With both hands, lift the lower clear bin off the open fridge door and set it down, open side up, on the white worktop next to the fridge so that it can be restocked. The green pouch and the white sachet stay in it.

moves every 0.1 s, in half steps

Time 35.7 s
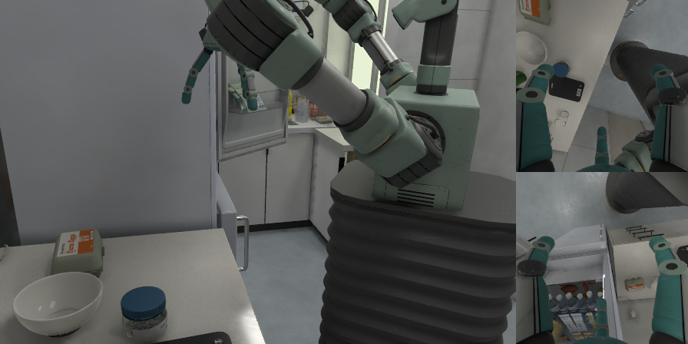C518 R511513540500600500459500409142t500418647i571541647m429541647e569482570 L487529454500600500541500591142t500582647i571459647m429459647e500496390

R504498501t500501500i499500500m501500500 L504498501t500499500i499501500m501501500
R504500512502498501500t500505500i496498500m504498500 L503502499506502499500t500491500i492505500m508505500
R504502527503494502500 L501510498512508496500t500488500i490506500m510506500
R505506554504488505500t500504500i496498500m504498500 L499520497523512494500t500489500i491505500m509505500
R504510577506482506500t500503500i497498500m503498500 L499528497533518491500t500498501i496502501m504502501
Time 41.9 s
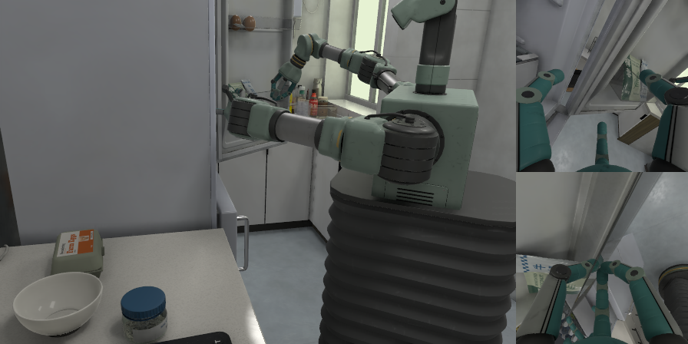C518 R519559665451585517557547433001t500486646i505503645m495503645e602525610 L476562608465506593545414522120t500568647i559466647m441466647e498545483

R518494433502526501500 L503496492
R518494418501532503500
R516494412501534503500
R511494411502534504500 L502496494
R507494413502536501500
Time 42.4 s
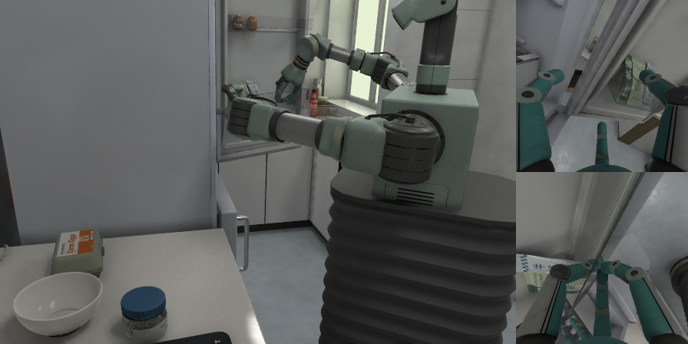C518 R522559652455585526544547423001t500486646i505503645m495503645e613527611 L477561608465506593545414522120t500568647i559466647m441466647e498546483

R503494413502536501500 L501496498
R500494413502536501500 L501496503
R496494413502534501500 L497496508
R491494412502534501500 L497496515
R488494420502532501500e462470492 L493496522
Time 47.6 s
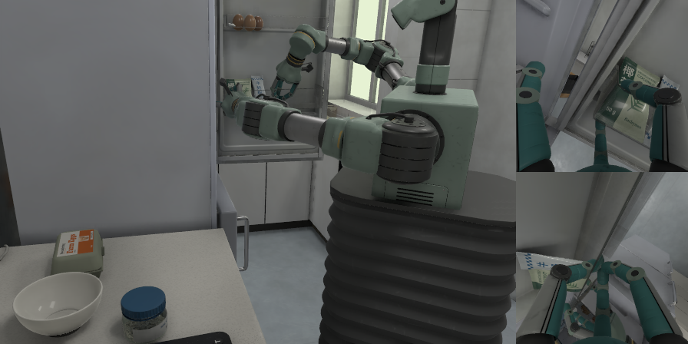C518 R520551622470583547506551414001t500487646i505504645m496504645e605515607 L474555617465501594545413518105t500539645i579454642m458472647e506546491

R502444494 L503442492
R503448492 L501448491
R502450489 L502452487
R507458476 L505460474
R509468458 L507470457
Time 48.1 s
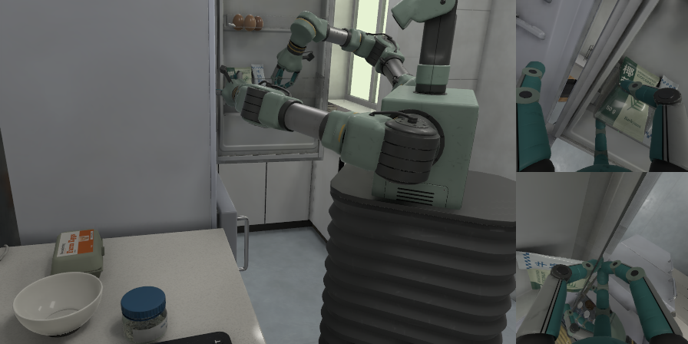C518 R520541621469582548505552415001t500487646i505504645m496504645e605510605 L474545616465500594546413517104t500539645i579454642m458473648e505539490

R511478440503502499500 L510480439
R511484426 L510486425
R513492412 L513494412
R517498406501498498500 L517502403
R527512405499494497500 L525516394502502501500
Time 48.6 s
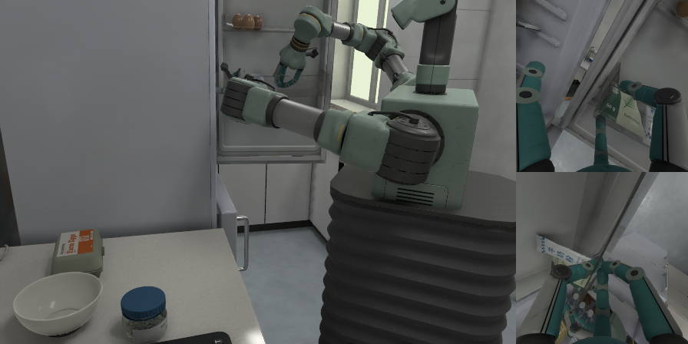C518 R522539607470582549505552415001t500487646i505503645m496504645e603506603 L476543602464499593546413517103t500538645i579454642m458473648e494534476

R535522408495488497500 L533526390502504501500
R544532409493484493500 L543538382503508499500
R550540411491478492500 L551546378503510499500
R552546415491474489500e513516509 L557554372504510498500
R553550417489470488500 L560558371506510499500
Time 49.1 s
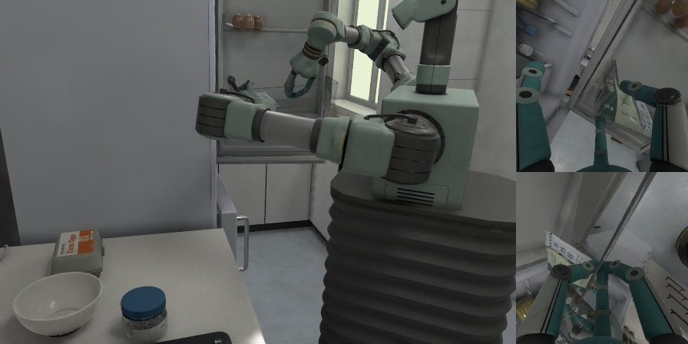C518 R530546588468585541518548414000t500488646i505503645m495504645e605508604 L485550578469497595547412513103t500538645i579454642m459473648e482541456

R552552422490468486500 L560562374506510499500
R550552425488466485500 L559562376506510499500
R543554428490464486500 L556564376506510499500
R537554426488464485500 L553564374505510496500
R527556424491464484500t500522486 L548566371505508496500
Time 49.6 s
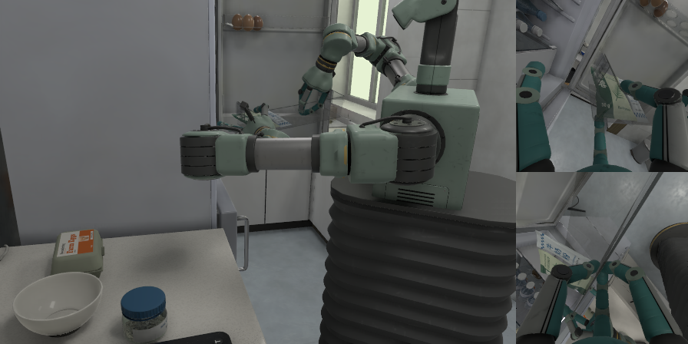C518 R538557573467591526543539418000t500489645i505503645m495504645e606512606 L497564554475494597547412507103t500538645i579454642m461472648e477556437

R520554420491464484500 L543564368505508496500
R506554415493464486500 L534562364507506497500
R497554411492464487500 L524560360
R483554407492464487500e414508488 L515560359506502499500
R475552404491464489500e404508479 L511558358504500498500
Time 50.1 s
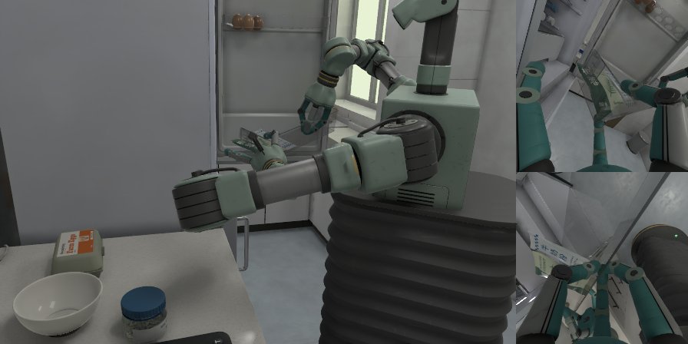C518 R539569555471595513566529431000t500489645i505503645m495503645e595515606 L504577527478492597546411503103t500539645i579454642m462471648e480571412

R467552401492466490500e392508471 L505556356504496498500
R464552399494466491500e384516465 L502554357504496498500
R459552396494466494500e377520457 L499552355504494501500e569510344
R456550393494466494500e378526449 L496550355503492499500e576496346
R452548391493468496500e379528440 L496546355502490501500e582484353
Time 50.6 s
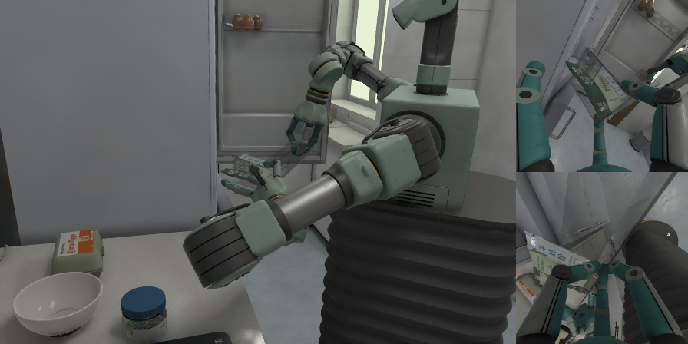C518 R531580534475597502583522449000t500489645i505502645m495503645e571517598 L503589499473491596546411505103t500539645i579454642m463471648e491576381

R452548388493468496500e383530434 L497542354500488500500e591472361
R453544387493468496500e390532427 L500538353499486502500e594460370
R453542384494466498500e396534421 L501532351497484501500
R454536382494466498500e405536419 L505526352497482501500
R452534381493464500500e413538415 L508520351496480499500
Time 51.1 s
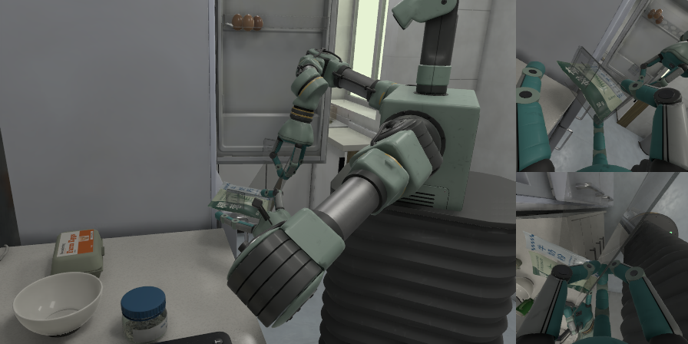C518 R520589509478597492593518469000t500489645i505502645m495503645e547523582 L502597469462494592546412513103t500539645i579454642m463471648e510568355

R449532379490462501500e421538416 L511516351496478499500
R446532380489460502500e428544413 L511516354494476498500
R438536384489456502500e436548419 L509520361496476499500
R432542389489456502500e442556421 L508526373496478499500
R430552407489458502500e453562430 L502538396497482501500
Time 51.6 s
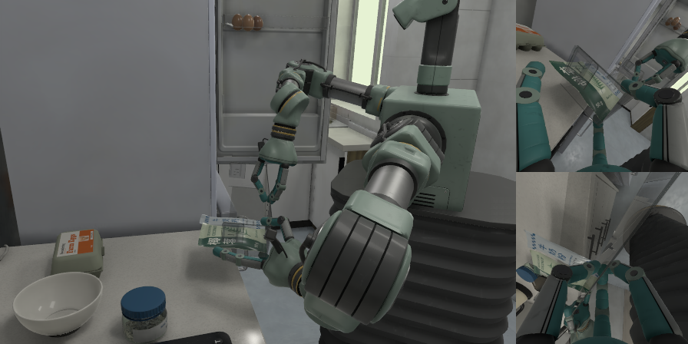C518 R508596483482596479598517497000t500489645i505503645m495503645e532531564 L502602440446499584542413525103t500539645i579454642m464470647e529554341

R432558428491464503500e465562445 L498546420499486502500
R446558454492472504500e477556463 L497552447500490500500
R462552474495482504500e486550478 L500548468
R481536489e492534487 L501532484503498499500
Re496522495 L504516493
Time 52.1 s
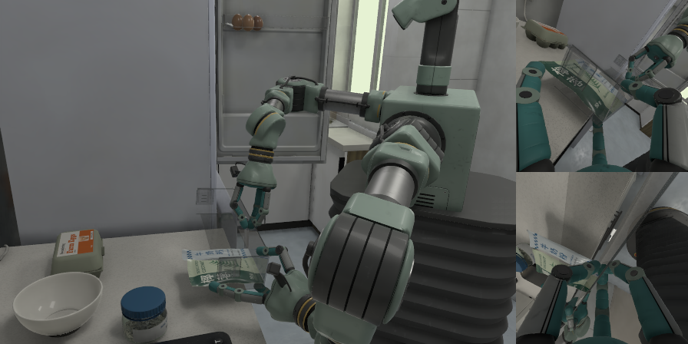C518 R498607472486595472597518516000t500489645i505503645m495503645e527541555 L501612428440501580539413530102t500539645i579454642m464470647e529555341

R499506504499500502500
hold
hold
hold
R494506508497498501500 L506502502502498497500
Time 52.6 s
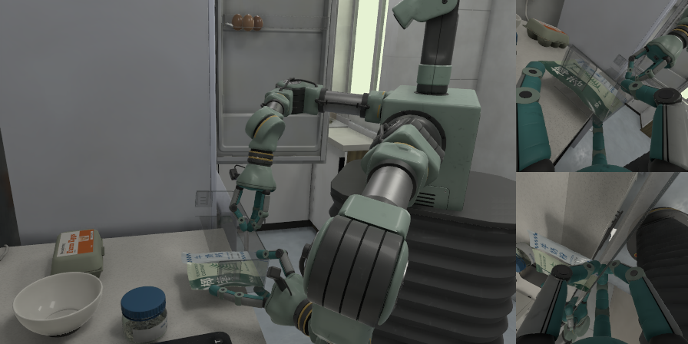C518 R498608471486595471597519516000t500489645i505503645m495503645e527542555 L501613428439500579539413530102t500539645i579454642m465470647e528556341

R491514511498496499500 L508510503502496494500
R488528511497492498500 L508520506502494494500
R488536511497492498500 L510530507502494494500
R491540511 L508534506502496494500
R494538508 L508534503
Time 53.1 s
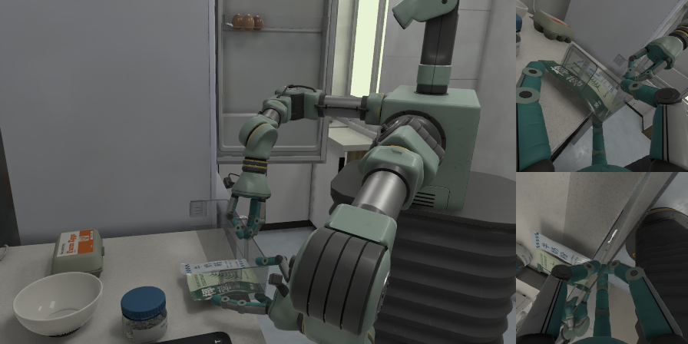C518 R496614472490594469596518521000t500489645i505503645m495503645e527547556 L501618429436504576534412533102t500539645i579454642m465470647e525560343

R499530509 L507528500
R500524507 L507522500503500499500
R500514507
hold
L506500499
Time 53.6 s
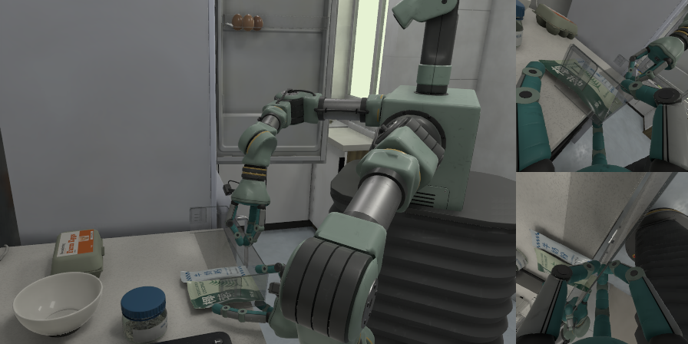C518 R496618472490594469596518521000t500489645i505503645m495503645e527550556 L501622429435504576533412533102t500539645i579454642m465470647e523564345

hold
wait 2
Lt500519500m485492500
Lm484491499
Lt500523499m484490499
Lt500510501m484493498
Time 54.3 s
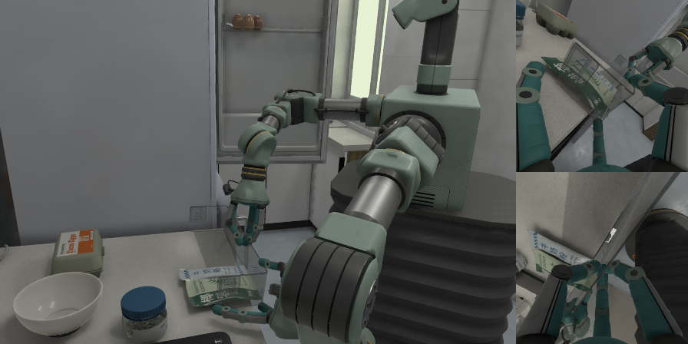C518 R495618473489594469596518521000t500489645i505502645m496503645e527550556 L501622429435504576533411532125t500558645i579454642m451462647e523564345

Lt500503502m488499499
Lt500501502m491503500
Lt500503501m496504500
Lt500507500
Lt500509500
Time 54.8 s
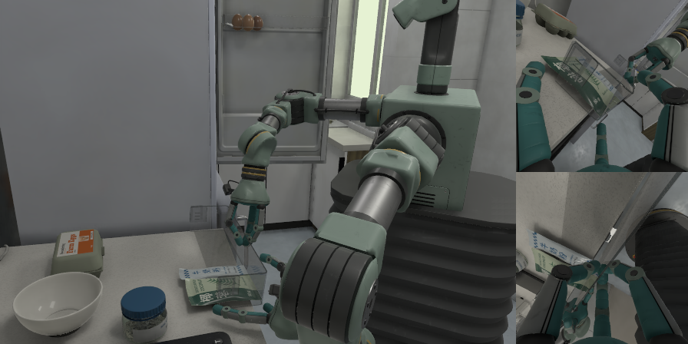C518 R495618473489594469596518521000t500489645i505502645m496503645e527550556 L501622429435503576533411532137t500566647i579454642m439464647e523564345

Lt500510500m500501500
Lt500509499
hold
hold
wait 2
L502498504
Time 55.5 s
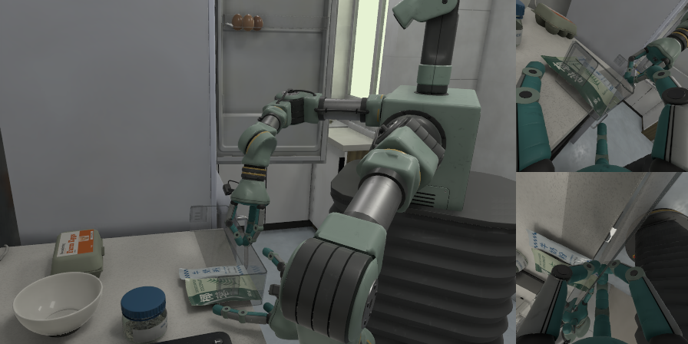C518 R495618473489594469596518520000t500489645i505502645m496503645e527550556 L501622429435503576533411532142t500578646i579454642m439464647e523564345

L503498507
hold
L503498507
hold
hold
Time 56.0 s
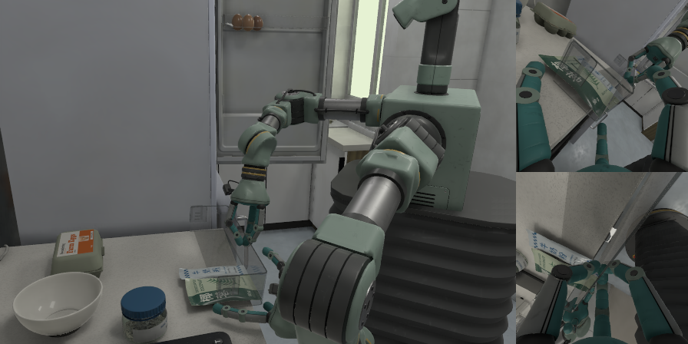C518 R495618473489594469596518520000t500489645i505502645m496503645e527550556 L501622430435503576533411532142t500578646i579454642m439464647e522565346

R503498499
hold
L504496501
R500498500 L509490497
R496498499 L519484493
R489498498500498500500 L534480489e522488486
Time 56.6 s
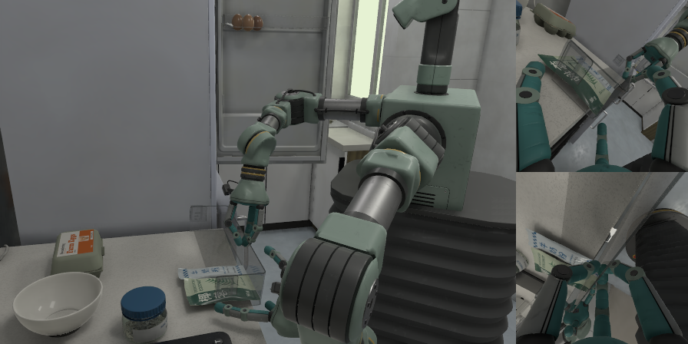C518 R495618473489594469596518520000t500489645i505502645m495503645e527550556 L503621429436503576533411532142t500578646i579454642m439464647e523564345

R483498496 L546478485e526488483
R477498494 L559478480
R473498494499498502500 L566472477
R473500494499496502500 L566466477
R474500495 L559458480
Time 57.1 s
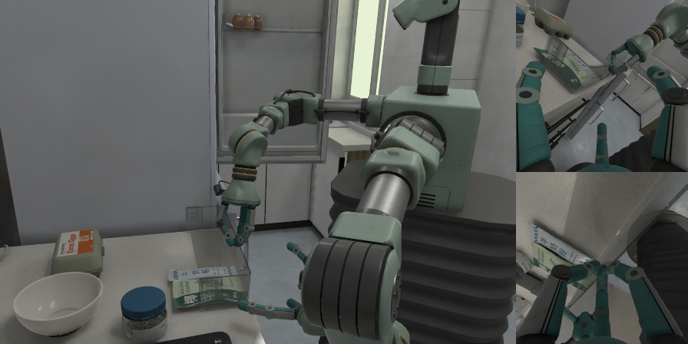C518 R489618471490594469596518523000t500489645i505503645m495503645e526551553 L515616425435504576533411532142t500578646i579454642m439464647e528561342

R481500497 L547454483
R487500498 L537456488
L522470493
L511484498
hold
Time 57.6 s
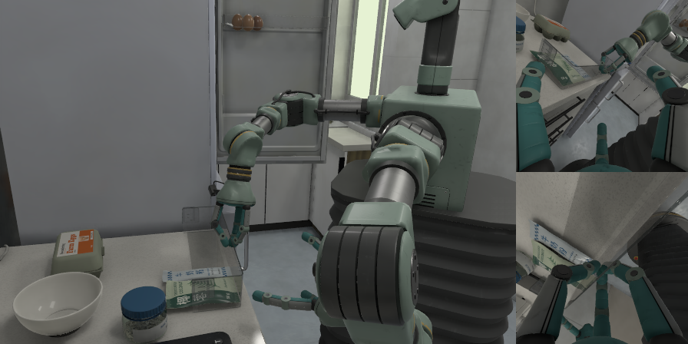C518 R487618471490594469596518523000t500489645i505503645m495503645e525551551 L520610423435503576533411532142t500578646i579454642m439464647e531556340

hold
R500506500t500520488i476486479m525486479
Rt500509495i488493492m512493492
R503504499t500499500i500500501m500500501
Rt500498500i502501500m499501500
Rt500498500i503502500m498502500
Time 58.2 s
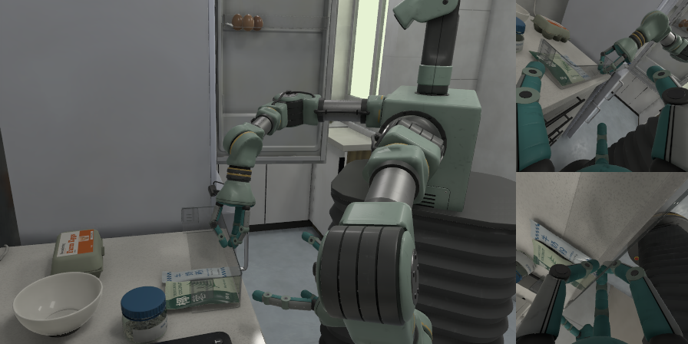C518 R487619471490594468596518523003t500486645i506504646m493504646e525551551 L520610423435503576533411532142t500578646i579454642m439464647e531556340

Rt500497500i503502500m498502499
R503500502t500490501i511506501m490506500
Rt500481501i518510501m482510501
Rt500475501i524513501m476514501
Rt500473500i526515500m475515500
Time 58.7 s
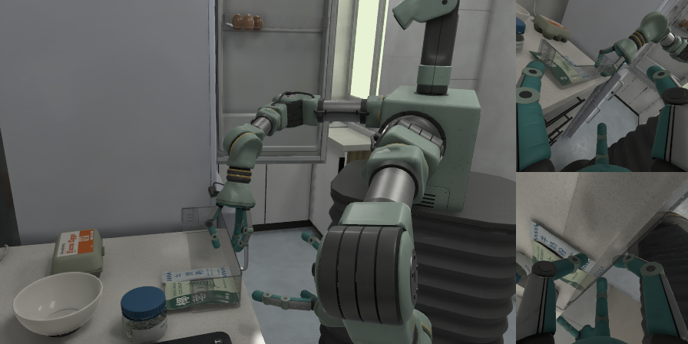C518 R487619471490594468596518523049t500463647i527515647m473515647e525551551 L520610423435503576533411532142t500578646i579454642m439464647e531556340

Rt500473500i526515500m475515500
Rt500479500i521512500m479512500
Rt500490500
Ri507504500
hold
hold
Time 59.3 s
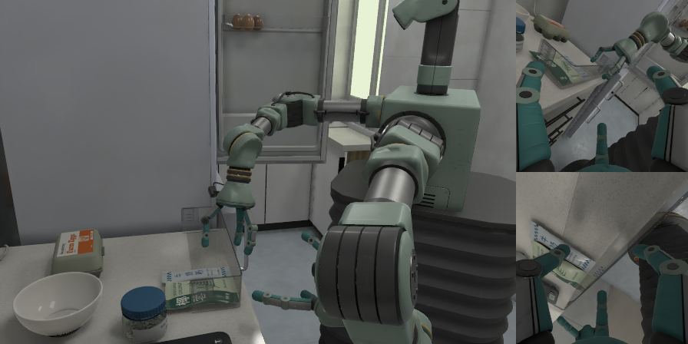C518 R487619471490594468596518523103t500441647i552530647m449530647e525551551 L520610423436503576533411532142t500578646i579454642m439464647e531556340

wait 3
R504490501
R504480501
R506460502
R509442504
R519422525506500502500
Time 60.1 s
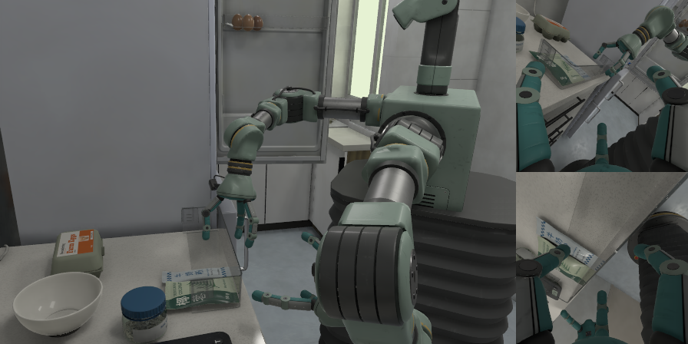C518 R487614471490594468596518523103t500441647i552530647m449530647e526548551 L520610423436503576533411532142t500578646i579454642m439464647e531556340

R533412551515500503500
R540420584524500504500
R543438608527502503500e535408555
R538460627527504503500
R534474636527504503500
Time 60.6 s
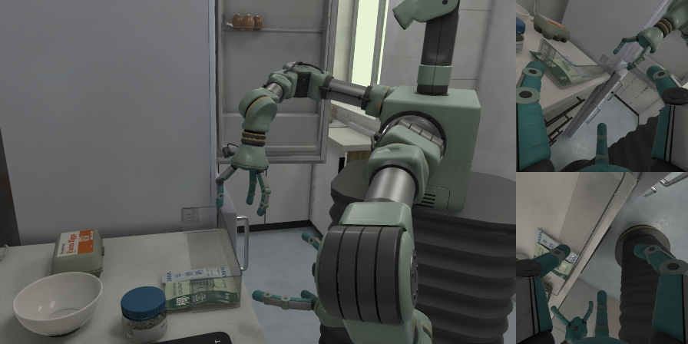C518 R494600490487598484595517524103t500441647i552530647m449530647e531531561 L520610423436503576533411532142t500578646i579454642m439464647e531556340

R527482639525502502500
R522486640525502502500
R515490640524502504500
R511492642524502504500
R506494641521502504500
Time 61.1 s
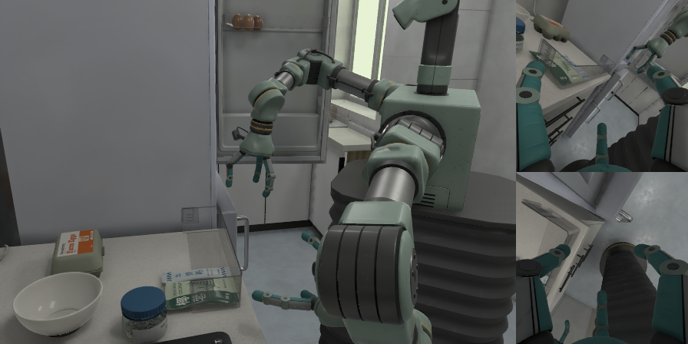C518 R498598520484599501595515526103t500441647i552530647m449530647e543522576 L520610423436503576533411532142t500578646i579454642m439464647e531556340

R504494642521502504500
R501496643521502504500
R499496641521502504500
R496498642521502504500
R496498642521500504500
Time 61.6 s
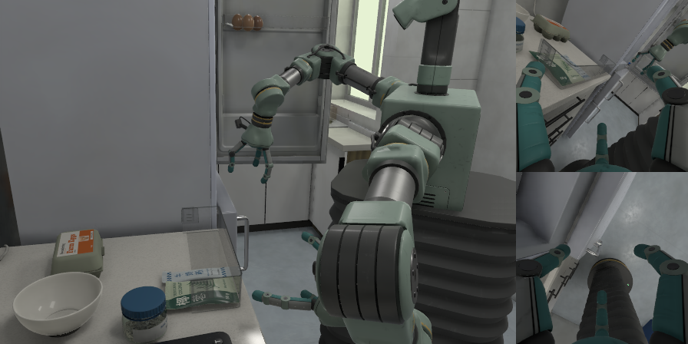C518 R497597550481597515595515527103t500441647i552530647m449530647e555519587 L520610423436503576533411532142t500578646i579454642m439464647e531556340

R496498642521500504500
R496496642521500504500
R496496642520500506500
R498496643520498506500
R501496643520498506500
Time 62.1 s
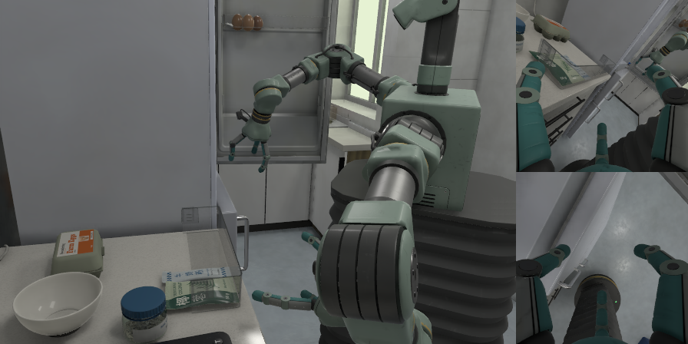C518 R495597580477593529595514529103t500441647i552530647m449530647e566519595 L520610423436503576533411532142t500578646i579454642m439464647e531556340

R504494642520498506500
R504494642522498507500e541506525
R504494642522498507500e541512525
R506496631520498506500e537528527
R509496617517498507500
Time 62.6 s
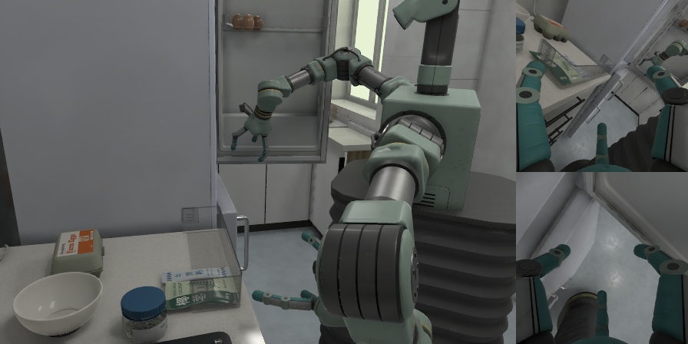C518 R495596609473587541593514533103t500441647i552530647m449530647e575521601 L520610423436503576533411532142t500578646i579454642m439464647e531556340

R508496582513498506500
R507496548
hold
hold
hold
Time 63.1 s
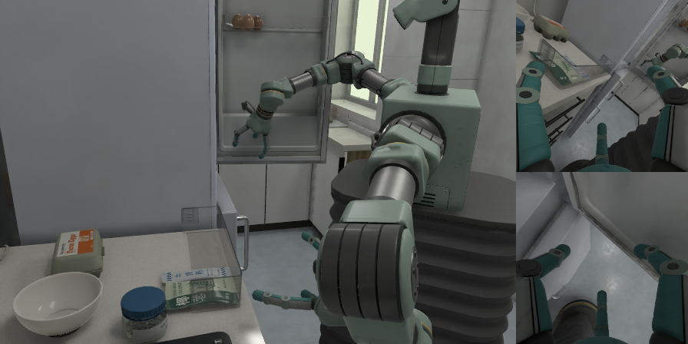C518 R496596617471584545593514534103t500441647i552530647m449530647e579524604 L520610423435503576533411532142t500578646i579454642m439464647e531556340

hold
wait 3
R503500502
hold
hold
hold
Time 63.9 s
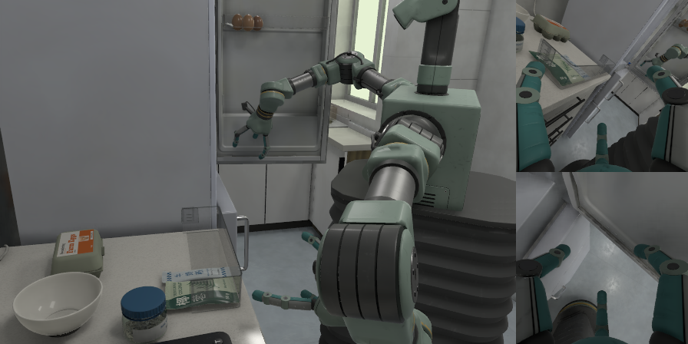C518 R496596618471584545593514534103t500441647i552530647m449530647e579524604 L520610423436503576533411532142t500578646i579454642m439464647e531556340

R506500513503500499500
R508500527504498501500
R510500538506498502500
R510500543506496502500
R509502552508496503500
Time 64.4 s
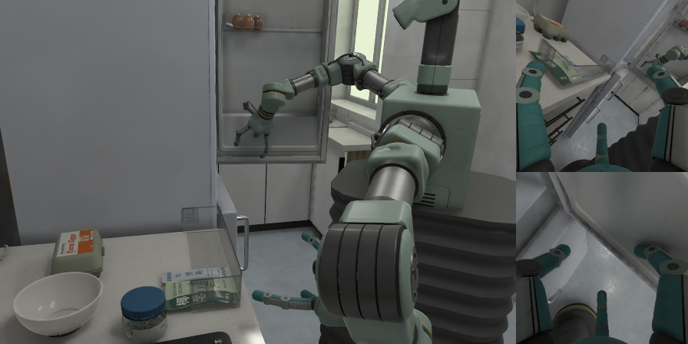C518 R497597623470583547592513536101t500441647i550529647m449530647e581525605 L520610423436503576533411532142t500578646i579454642m439464647e531556340

R507502562509494504500
R505506575511492505500
R500508582511490505500i508503500
R497508584513490506500i510504500
R492506581513490506500i511503499
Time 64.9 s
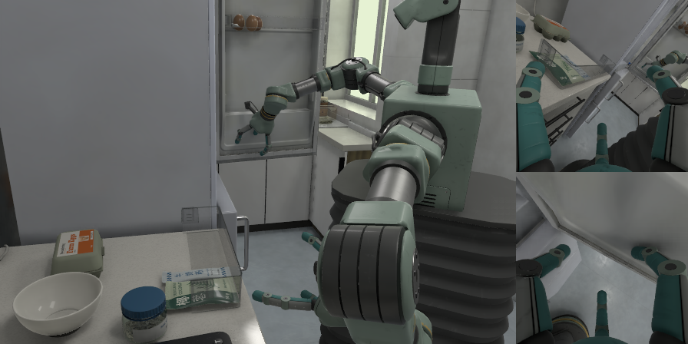C518 R497598638464578552590513542101t500440647i548529647m449530647e585529607 L520610423436503576533411532142t500578646i579454642m439464647e531556340

R488504572513490506500i510503499
R486502560511490505500
R487502552511490505500i506502499
R488500543509492504500i499500500
R491500532508494503500i496499501
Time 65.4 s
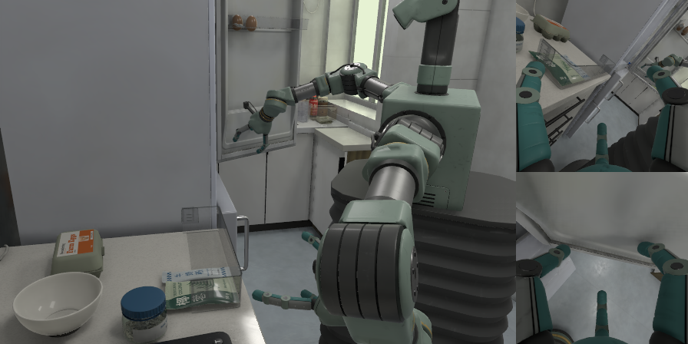C518 R494599650459572555586512549106t500441647i556531646m449530647e585534608 L520610423436503576533411532142t500578646i579454642m439464647e531556340

R493498522505496503500i495499501
R510494499
R529486478i498499500
R553476456502500501500
R568470442e564474512
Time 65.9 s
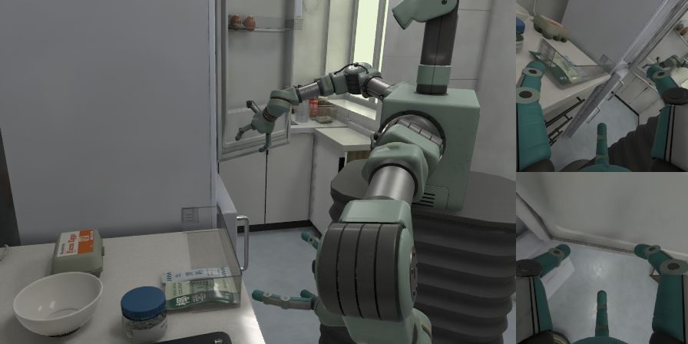C518 R498597648457571556586512550103t500440647i552530647m449530647e589533609 L520610423436503576533411532142t500578646i579454642m439464647e531556340

R568470442e565476510
R557476451e550486507
R537486470e533498505
hold
hold
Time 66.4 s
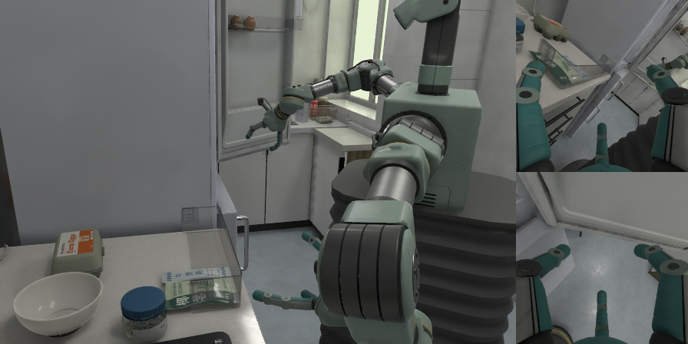C518 R507594640457571556586512550103t500440647i552530647m449530647e599531611 L520610423435503576533411532142t500578646i579454642m439464647e531556340

hold
hold
hold
hold
hold
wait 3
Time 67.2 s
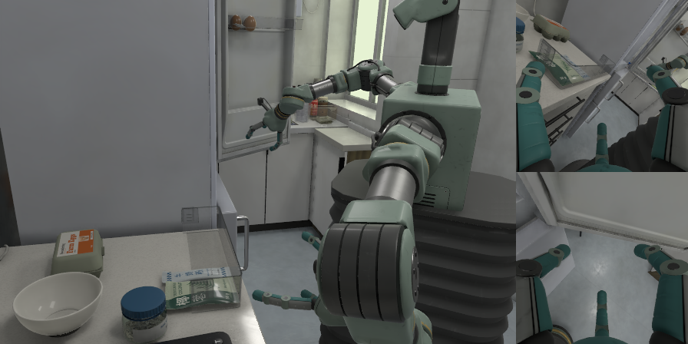C518 R507594640457571556586512550103t500440647i552530647m449530647e599531611 L520610423435503576533411532142t500578646i579454642m439464647e531556340

hold
hold
hold
hold
hold
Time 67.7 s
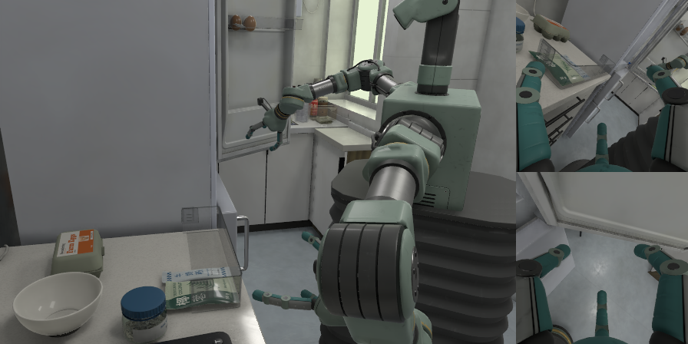C518 R507594640457571556586512550103t500440647i552530647m449530647e599531611 L520610423435503576533411532142t500578646i579454642m439464647e531556340

hold
